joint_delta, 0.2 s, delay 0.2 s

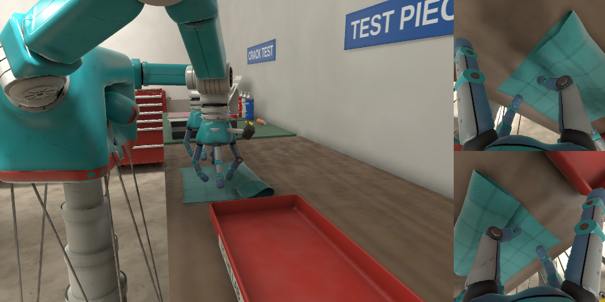R joints 112 57 -113 124 -79 57 78, 368 -189 51, 0 -1 -100, -100 -3 0, 36, tips 0 -25 123, 97 0 108, 0 25 123, -93 0 112. L joints 86 30 -74 113 -93 89 101, 337 30 50, 0 0 -100, 100 2 0, 37, tips 0 25 123, 96 0 109, 0 -25 123, -96 0 108. Torso joints 410. Base. Camera 346 -861 267, 6 97 -23, 100 -7 -3

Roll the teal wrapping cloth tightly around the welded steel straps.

R509519487620431483617499i499500501m500500500r497500497 L497469489585485503615501t500500500i500500500m500500500r500500500 B500500500
